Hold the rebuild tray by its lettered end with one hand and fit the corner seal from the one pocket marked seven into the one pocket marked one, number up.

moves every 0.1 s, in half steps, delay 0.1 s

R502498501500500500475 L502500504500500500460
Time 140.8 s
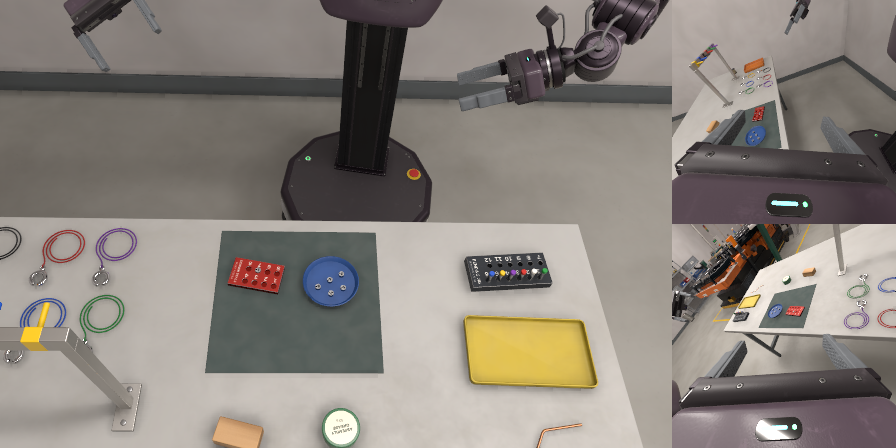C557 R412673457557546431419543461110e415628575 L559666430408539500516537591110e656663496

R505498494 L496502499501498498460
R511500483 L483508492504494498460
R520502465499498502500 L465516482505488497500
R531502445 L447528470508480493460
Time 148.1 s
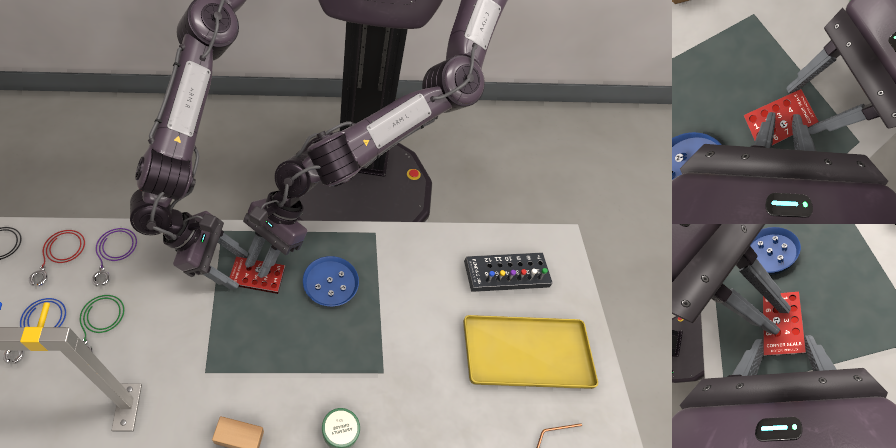C557 R462742382563577489483500401059e448663464 L470740381463582456424500565024e562680452

L503498503500500500476
hold
hold
hold
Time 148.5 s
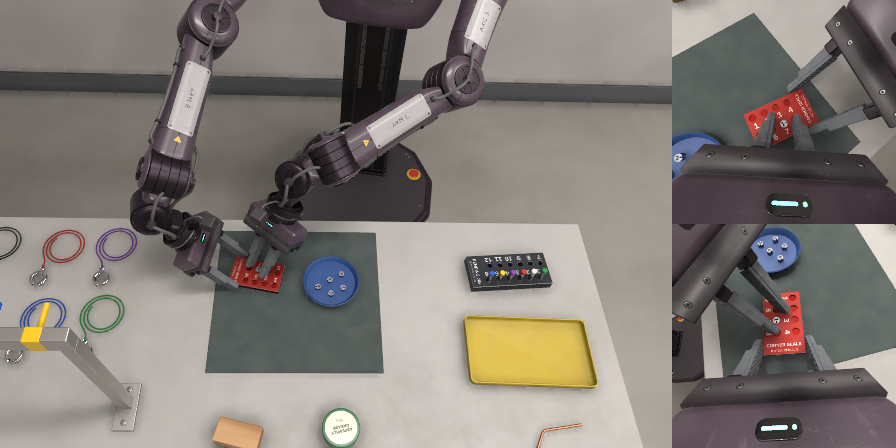C557 R462742382563577489483500401059e448663464 L470740381463582456424500565022e562680452

hold
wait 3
L503492503
L503484503
L504480501499500502500
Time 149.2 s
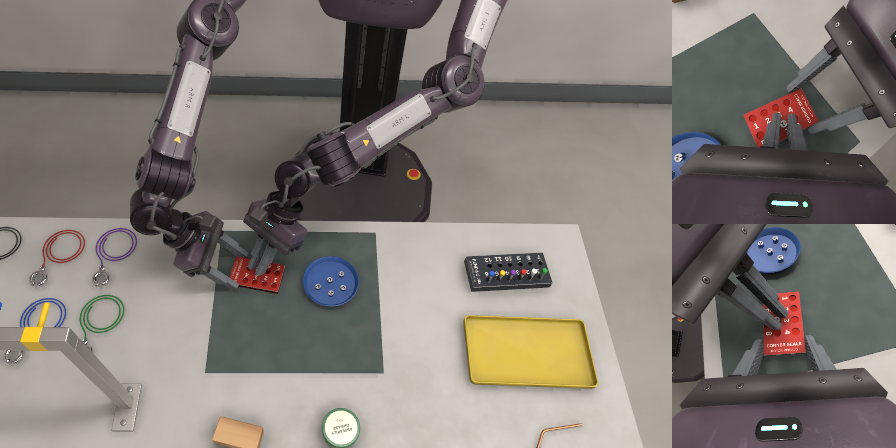C557 R462742382563577489483500401059e448663464 L470740381463582457424500565010e562680451

L508482496
L518488487495500506500
L526492477491500508500
L534496471488500511500
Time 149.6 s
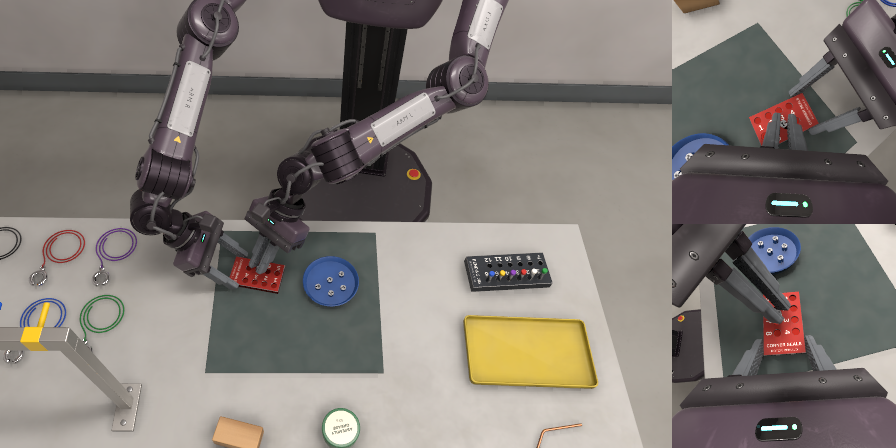C557 R462742382563577489483500401059e448663464 L471737379462581455424500565010e565680450

L533496472488500511500
L524502480491500508500
L513504490
L507504498
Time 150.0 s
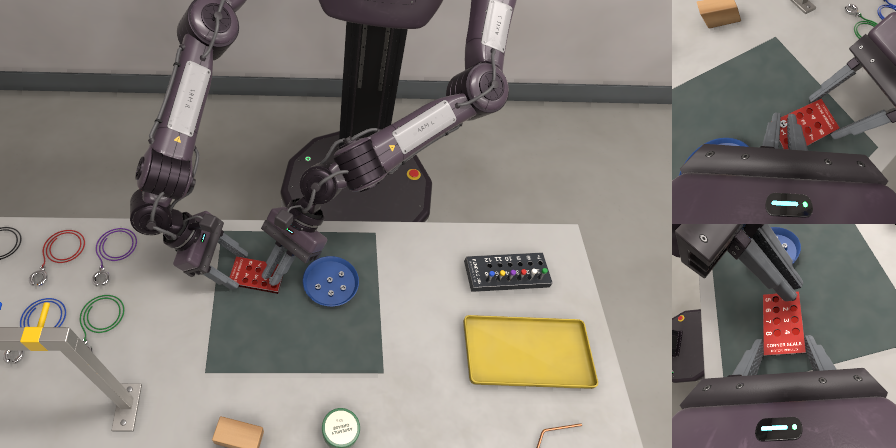C557 R462742382563577489483500401059e448663464 L477737373456574449424500565010e574683450

L504504501
hold
L503500503499500502500
hold
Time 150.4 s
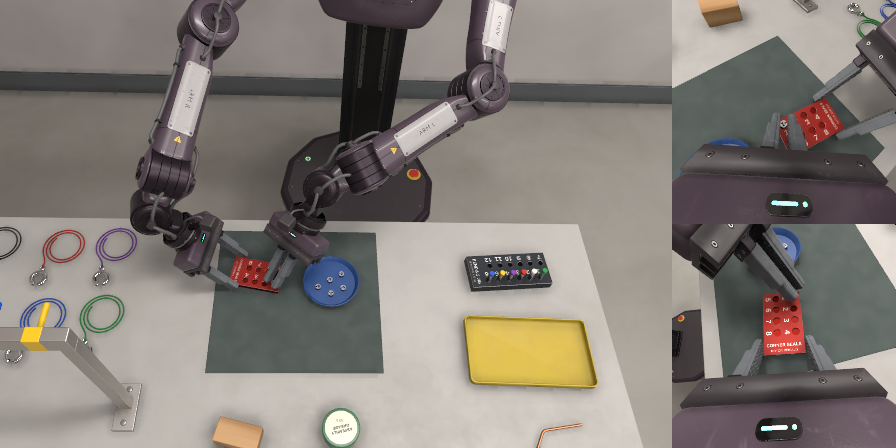C557 R462742382563577489483500401059e448663464 L478738373456574449424500565010e574683450

hold
L502498501
hold
hold
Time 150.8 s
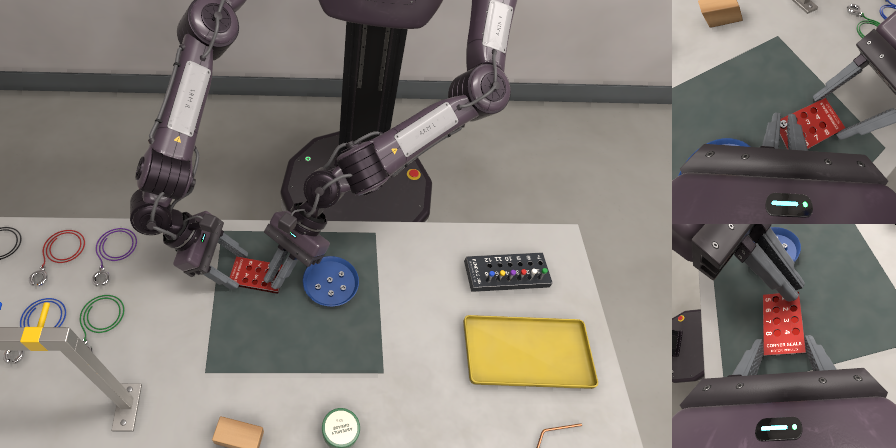C557 R462742382563577489483500401059e448663464 L478738373456573448424500565010e575683450

L502500501
L502502501500498500500
L500502503
L502502504
hold
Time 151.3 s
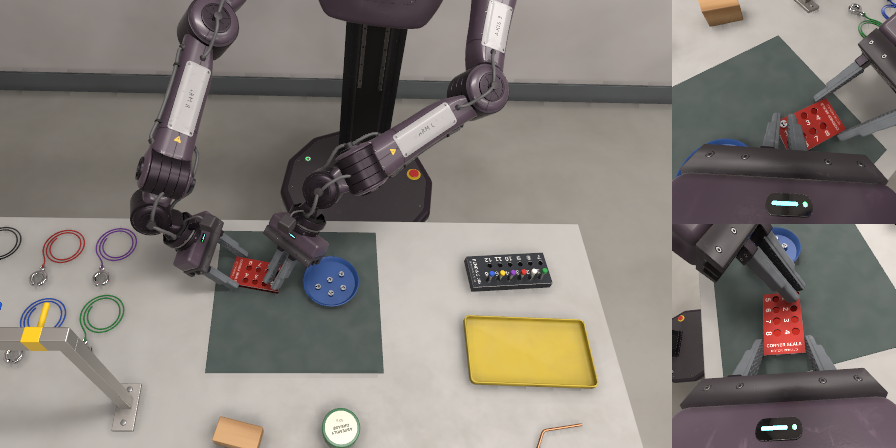C557 R462742382563577489483500401059e448663464 L478739373456573448423500564010e574683450

L505500504501500498500
L503502503505500494500
L502502501509500492500
L502502501513500490500
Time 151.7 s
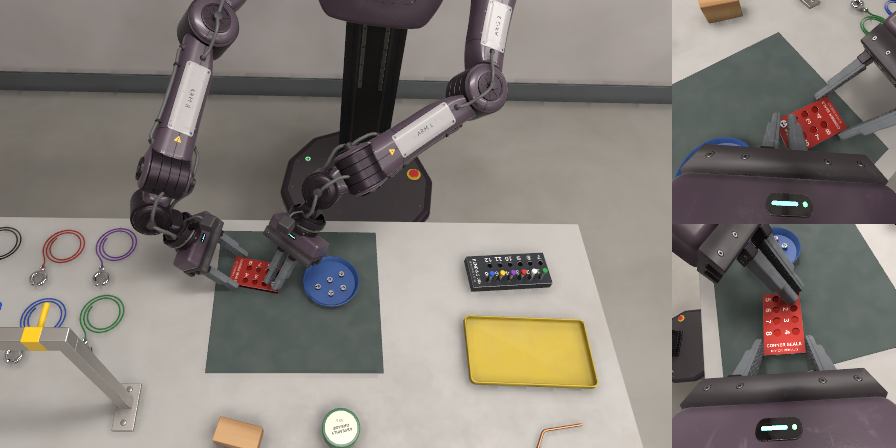C557 R462742382563577489483500401059e448663464 L478740373458575449423500564010e573683450

L502504501514500489500
L502500501509500492500
hold
R505498507500500500500 L503498503
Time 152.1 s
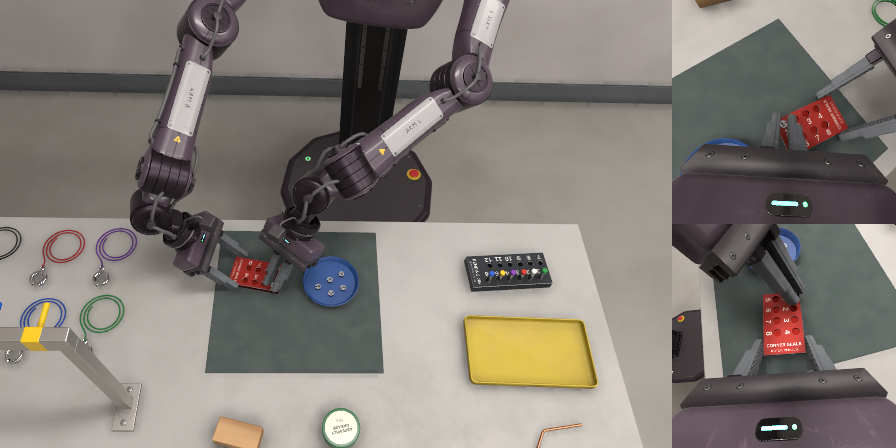C557 R461742382563577489483500401059e448663464 L478740372463582456423500564010e564678450

hold
hold
L503498503500500500514
hold
hold
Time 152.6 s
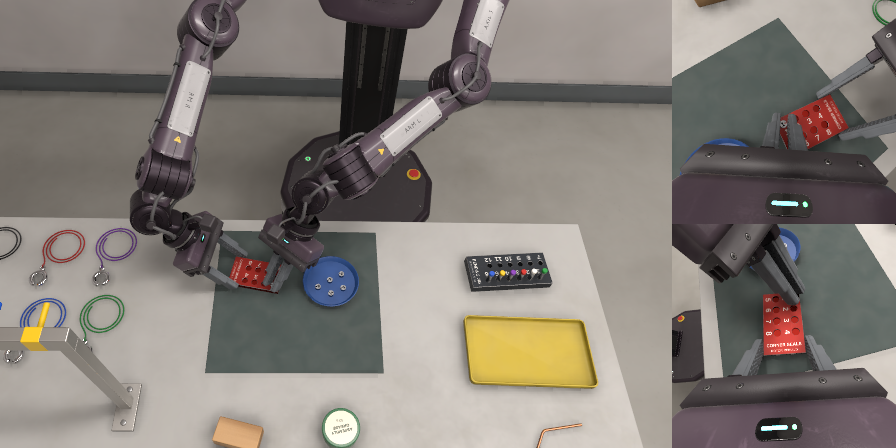C557 R461742382563577489483500401059e448663464 L478740372463582456423500564010e564678450

hold
hold
hold
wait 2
R505498507500500500525 L505488504
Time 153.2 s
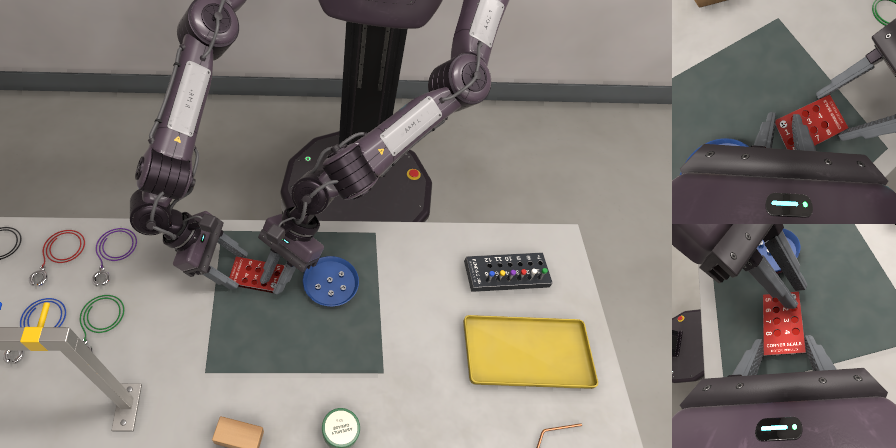C557 R461742382563577489483500401059e448663464 L477740372463582456423500564024e564678450

L505476507
L511464512
L516454518e522504495
R505496507 L522444523
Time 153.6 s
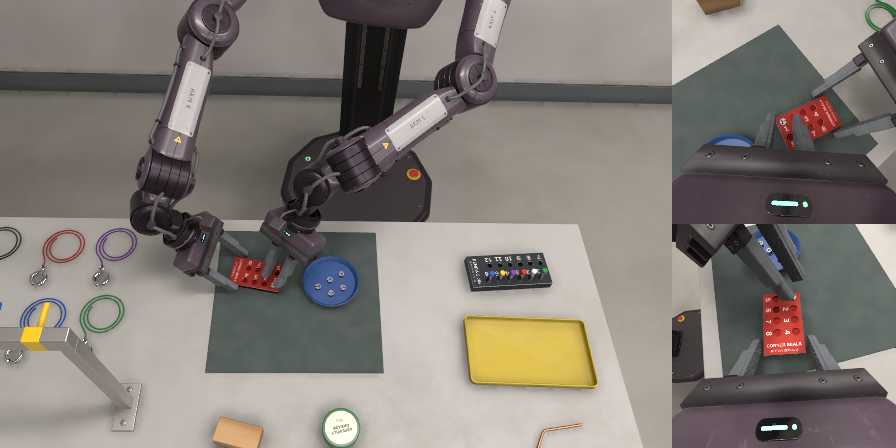C557 R462743382563577490483501401080e448663464 L479733374463582456423500564024e569678448

L524442527
L520454524
L513472516
R499488507 L507486508
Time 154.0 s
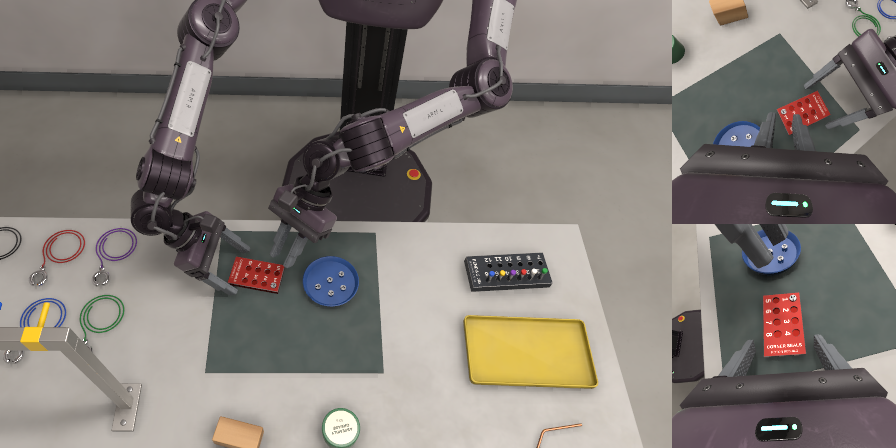C557 R462742382563577489483500401084e448663464 L483724379463582456423500564024e574678448

R497476507 L505494504
R494464508
R490454510
R483444512
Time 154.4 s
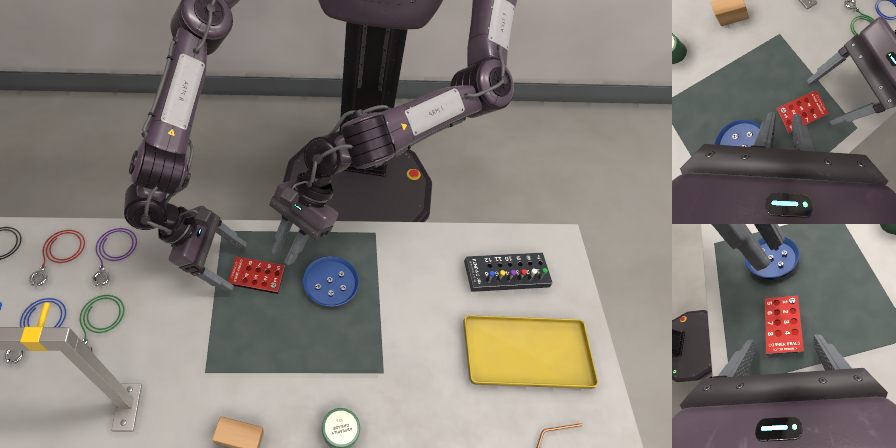C557 R460737382563577489483500401084e446660464 L483723379463582456423500564024e574678447

R476436511
R476438511e494472501
R480444512e503478497
R487458510e503484500
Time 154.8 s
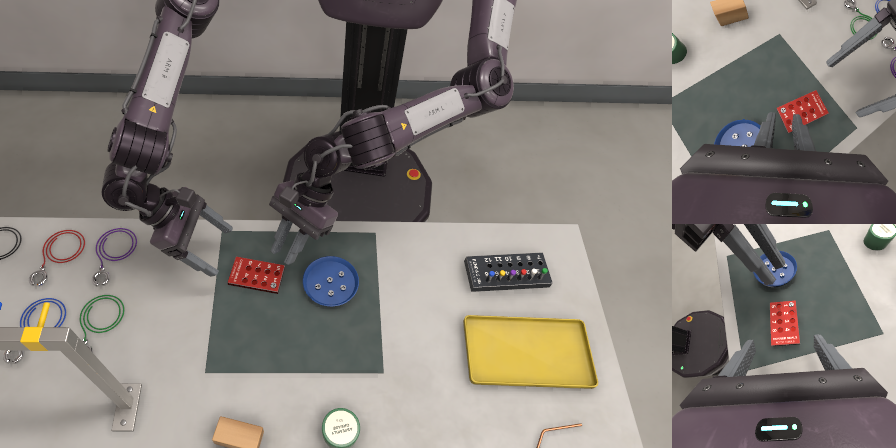C557 R454724383563577489483500401084e441652466 L483723379463582456423500564024e574678447

R492474507
R499488507
hold
hold
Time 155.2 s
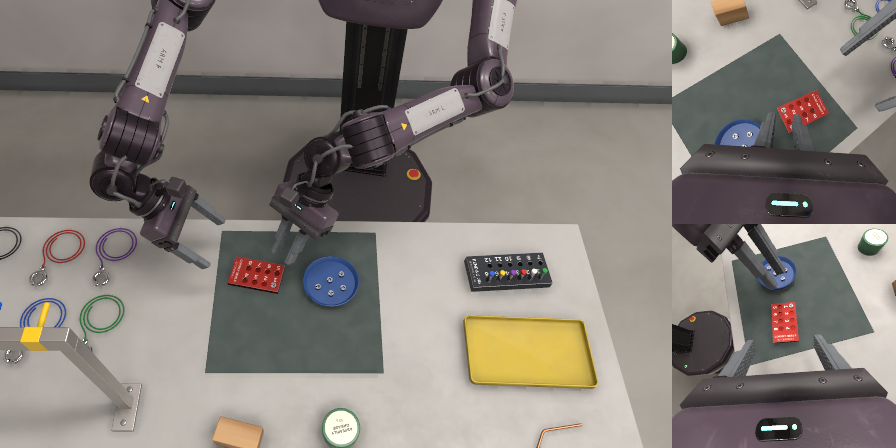C557 R452720383563577489483500401084e440648466 L483723379463582456423500564024e574678447

hold
hold
hold
hold
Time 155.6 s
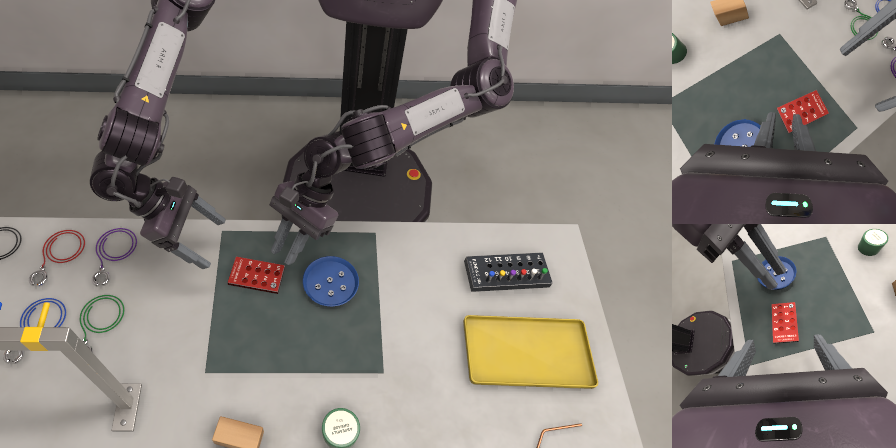C557 R452720383563577489483500401084e440648466 L483723379463582456423500564024e574678447

hold
hold
hold
hold
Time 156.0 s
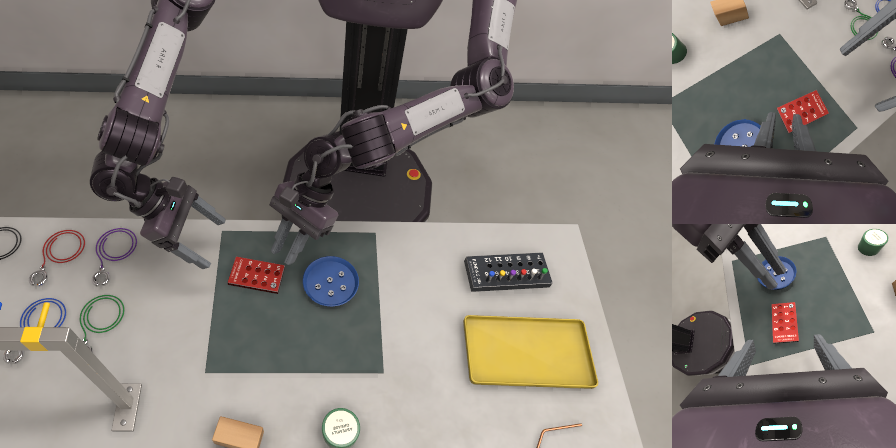C557 R452720383563577489483500401084e440648466 L483723379463582456423500564024e574678447

done
